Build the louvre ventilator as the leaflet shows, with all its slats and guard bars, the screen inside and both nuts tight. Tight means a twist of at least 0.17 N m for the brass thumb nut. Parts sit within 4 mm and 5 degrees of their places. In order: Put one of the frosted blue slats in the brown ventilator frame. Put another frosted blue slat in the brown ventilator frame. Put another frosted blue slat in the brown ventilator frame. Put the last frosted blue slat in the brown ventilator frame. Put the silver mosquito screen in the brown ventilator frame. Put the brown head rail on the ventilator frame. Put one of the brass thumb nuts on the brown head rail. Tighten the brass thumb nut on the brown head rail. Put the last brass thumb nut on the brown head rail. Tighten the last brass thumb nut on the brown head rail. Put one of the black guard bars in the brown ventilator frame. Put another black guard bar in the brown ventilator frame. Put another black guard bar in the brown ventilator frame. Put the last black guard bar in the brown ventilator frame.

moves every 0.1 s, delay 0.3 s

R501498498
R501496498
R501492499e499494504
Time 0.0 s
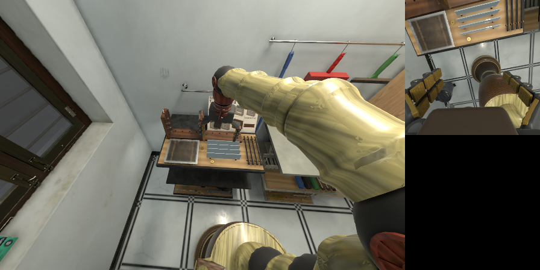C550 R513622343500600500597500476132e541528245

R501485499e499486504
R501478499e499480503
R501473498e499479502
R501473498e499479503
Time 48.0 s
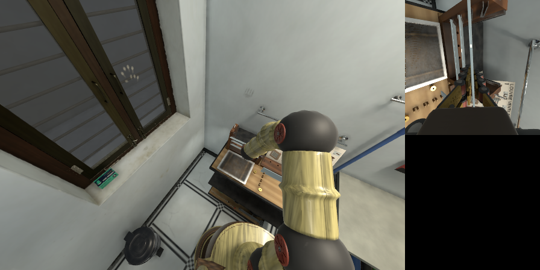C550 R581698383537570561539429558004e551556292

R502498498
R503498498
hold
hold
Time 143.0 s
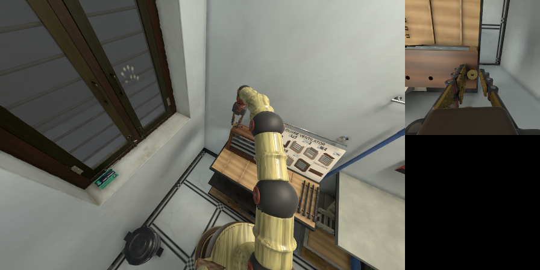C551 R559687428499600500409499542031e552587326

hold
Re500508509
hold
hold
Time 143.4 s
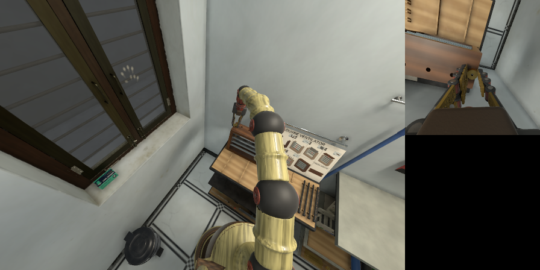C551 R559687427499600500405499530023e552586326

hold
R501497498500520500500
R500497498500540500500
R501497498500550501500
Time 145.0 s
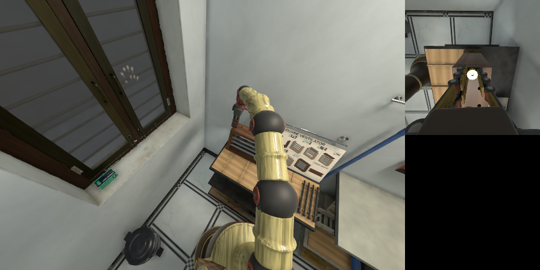C551 R559687427499600500557500582022e552586326

R500497498500529501500
R500497498500529501500
R500497498500527501500
R500497497500521500500
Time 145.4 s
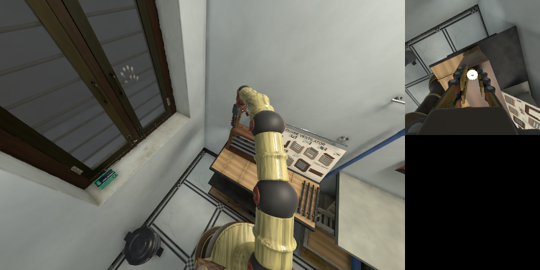C551 R559687427500600500585500552022e552585325

R499497498500514500500
R499497498500510501500
R499497498500510501500
R499497498500510501500
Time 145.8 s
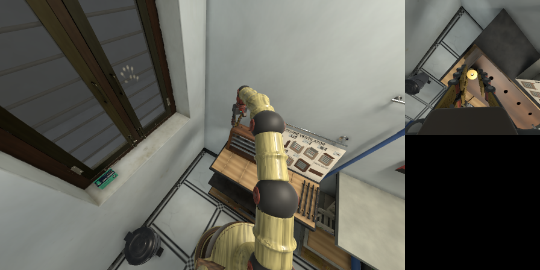C551 R559687427499600501598500517023e552585325

R499497498500509501500
R499498498500509501500
R499498498500510501500
R499498499500510500500
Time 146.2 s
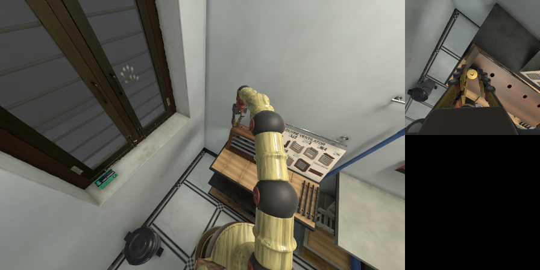C551 R559687427499600500600501503022e552586326

R499498499500509500500
R500498499500509501500
R500498499501511501500
R500498499501517501500
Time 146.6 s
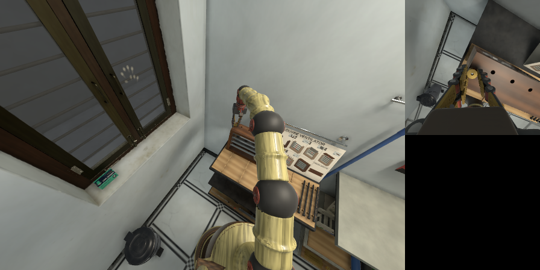C551 R559687427499600500599501489022e552586326

R500498499501524500500
R501498498500498500500
hold
hold
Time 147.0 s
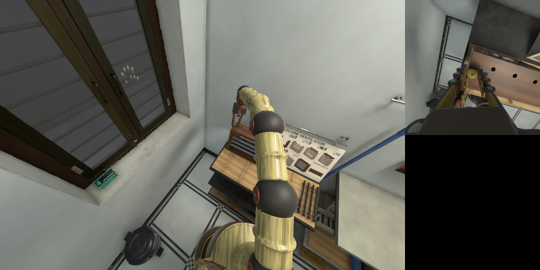C551 R559687428499600500596501472022e552586326

hold
hold
R501498498500503500500
R501498498500506500500
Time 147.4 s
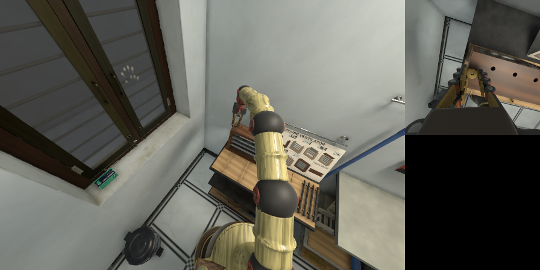C551 R559687427499600500596501473022e552586326

R501498498501506500500
hold
hold
R501498498500503500500
R501498498500505500500
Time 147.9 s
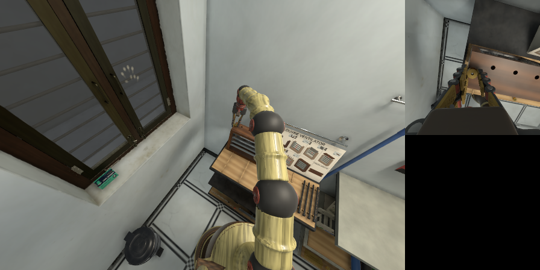C551 R559687427499600500595500467022e552586326

hold
hold
R501498498500501500514
R501498498500501500511
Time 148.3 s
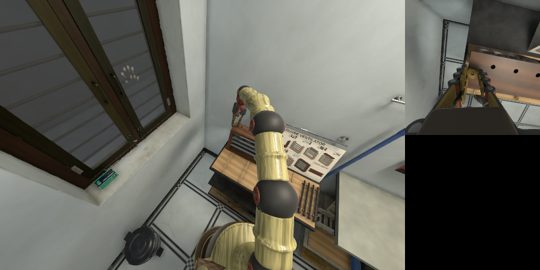C551 R559687427500600500593501464022e552586326

hold
hold
hold
hold
R501496498
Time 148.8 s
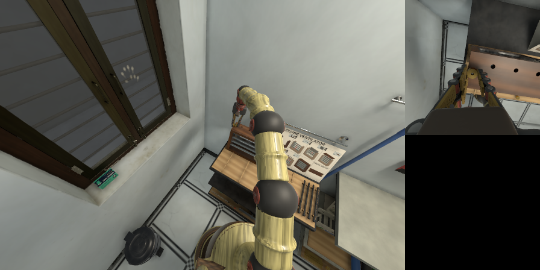C551 R560687427500600500593500463024e552586326

R501484498
R502470496500499501505
R506464485500496501500
R512469471500491500500
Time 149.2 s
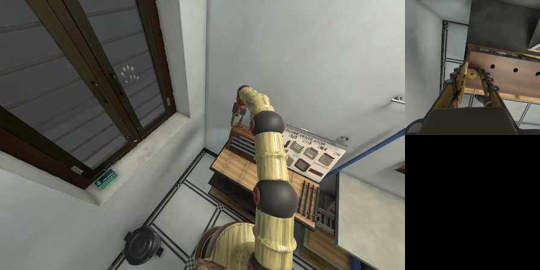C551 R560686427500600500593500462033e552586326

R520480455500486500500
R525491444500482500500
R527499439499480500500
R527499439499479500500
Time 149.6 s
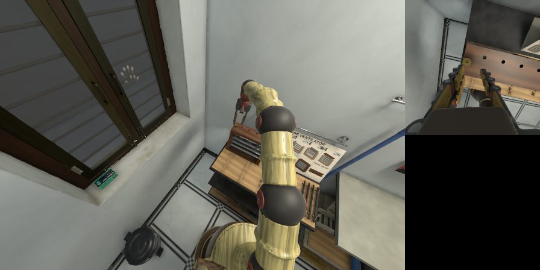C551 R563674419499600501596501471038e553575319

R526500439499479500500
R527500439499480500500
R527501439499480500500
R527502439499480499500
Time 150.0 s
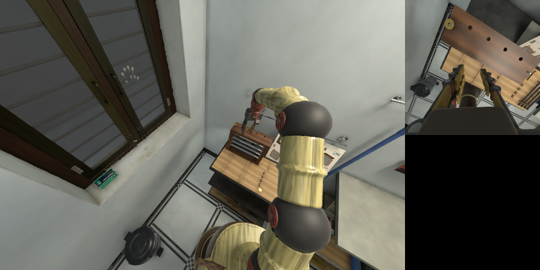C550 R573673395499600501600501500038e557559303

R527504439499480499500
R527505439499480500500
R527507439499480500500
R526508440499480499500
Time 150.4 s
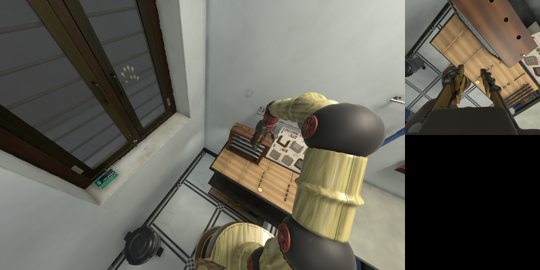C550 R584674370499600501596500528038e560548287

R525513441499480499500
R523521444498482500500
R518536454498485500500
R512550467499489499500
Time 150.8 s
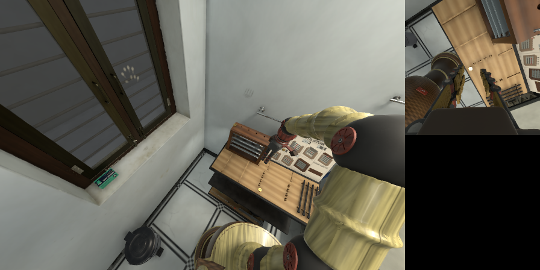C550 R594678346499600501584500555038e562542272

R505560481499494499500
R500564491
R498565495
R497564496
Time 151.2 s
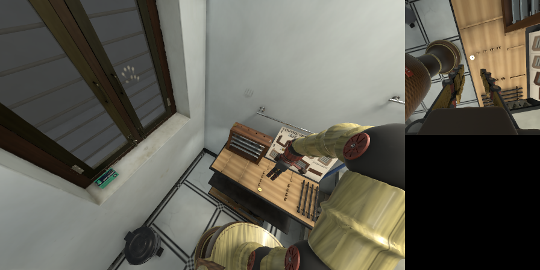C550 R600695329499600500571501570038e567544271

R498563496
R498561496
R499549497
R499533498
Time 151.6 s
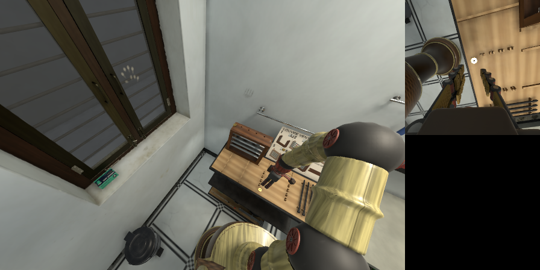C550 R600722326499600499571502571038e576557284

R500516499
R499505499501500500500
hold
hold
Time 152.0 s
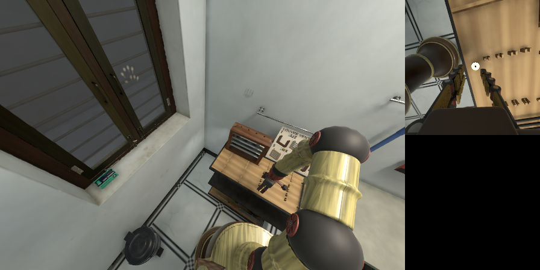C550 R599740325499600499571501571038e582572295

hold
hold
R499499500
R499499501
R499499501
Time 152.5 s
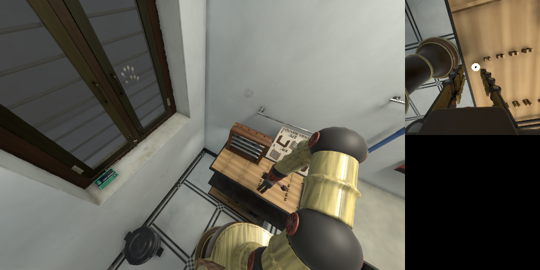C550 R599741325499600500571501571038e583573296

R499499500
hold
hold
R503510501501508499500
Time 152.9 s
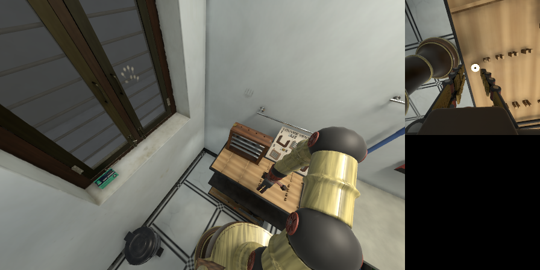C550 R599741326499600500571501571038e583573296

R506520502501515499500
R505525501500513500500
R502521500500506500500
R500513499
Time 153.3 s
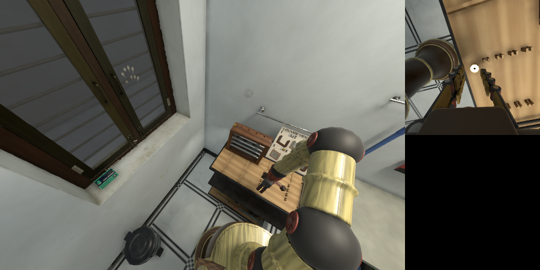C550 R600744327500600500576500565038e584575297

R499503499501501499500
hold
hold
hold
